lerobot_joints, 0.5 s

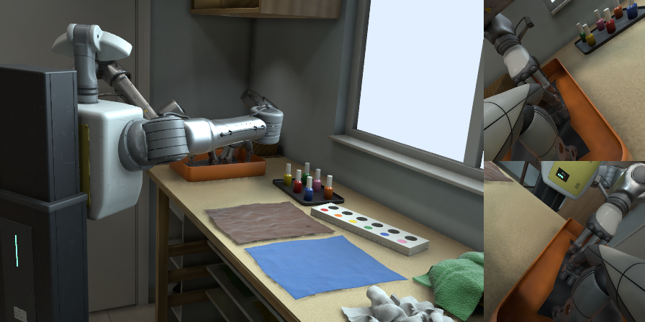R joints 84 33 -65 58 122 -104 -99, 677 -113 20, 0 0 -100, -83 55 0, 44, tips 14 21 134, 25 81 135, 7 80 135, -11 79 131. L joints 107 44 -110 127 45 -47 96, 552 -38 20, 0 0 -100, -83 55 0, 45, tips 13 -19 134, 25 -81 135, 6 -80 135, -11 -80 131. Torso joints 529. Base. Camera -911 -1016 517, 84 47 -25, 50 -86 5
{"right_j1.pos": 84.1, "right_j2.pos": 33.1, "right_j3.pos": -64.6, "right_j4.pos": 58.4, "right_j5.pos": 122.3, "right_j6.pos": -103.8, "right_j7.pos": -98.9, "right_grip.pos": 42, "right_thumb_x.pos": 13.7, "right_thumb_y.pos": 20.6, "right_thumb_z.pos": 133.8, "right_index_x.pos": 25.0, "right_index_y.pos": 81.3, "right_index_z.pos": 135.3, "right_middle_x.pos": 6.5, "right_middle_y.pos": 79.5, "right_middle_z.pos": 135.0, "right_ring_x.pos": -10.9, "right_ring_y.pos": 79.5, "right_ring_z.pos": 131.2, "left_j1.pos": 107.5, "left_j2.pos": 43.7, "left_j3.pos": -110.1, "left_j4.pos": 126.9, "left_j5.pos": 45.2, "left_j6.pos": -47.2, "left_j7.pos": 96.1, "left_grip.pos": 43, "left_thumb_x.pos": 13.5, "left_thumb_y.pos": -19.5, "left_thumb_z.pos": 134.2, "left_index_x.pos": 25.1, "left_index_y.pos": -81.2, "left_index_z.pos": 135.5, "left_middle_x.pos": 6.5, "left_middle_y.pos": -79.5, "left_middle_z.pos": 135.1, "left_ring_x.pos": -11.3, "left_ring_y.pos": -79.7, "left_ring_z.pos": 131.3, "t1.pos": 528.6, "forward.pos": 0.0, "left.pos": 0.0, "turn_left.pos": 0.0}

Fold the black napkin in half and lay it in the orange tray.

{"right_j1.pos": 83.7, "right_j2.pos": 33.7, "right_j3.pos": -64.6, "right_j4.pos": 60.5, "right_j5.pos": 122.3, "right_j6.pos": -102.8, "right_j7.pos": -97.8, "right_grip.pos": 30, "right_thumb_x.pos": 15.0, "right_thumb_y.pos": 26.6, "right_thumb_z.pos": 133.8, "right_index_x.pos": 25.1, "right_index_y.pos": 72.9, "right_index_z.pos": 135.3, "right_middle_x.pos": 6.5, "right_middle_y.pos": 71.9, "right_middle_z.pos": 135.0, "right_ring_x.pos": -10.9, "right_ring_y.pos": 69.9, "right_ring_z.pos": 131.2, "left_j1.pos": 107.3, "left_j2.pos": 42.9, "left_j3.pos": -110.0, "left_j4.pos": 125.7, "left_j5.pos": 45.7, "left_j6.pos": -46.8, "left_j7.pos": 95.5, "left_grip.pos": 28, "left_thumb_x.pos": 14.9, "left_thumb_y.pos": -27.2, "left_thumb_z.pos": 134.2, "left_index_x.pos": 25.1, "left_index_y.pos": -71.9, "left_index_z.pos": 135.6, "left_middle_x.pos": 6.5, "left_middle_y.pos": -70.0, "left_middle_z.pos": 135.1, "left_ring_x.pos": -11.2, "left_ring_y.pos": -70.1, "left_ring_z.pos": 131.3, "t1.pos": 528.2, "forward.pos": 0.0, "left.pos": 0.1, "turn_left.pos": 0.0}
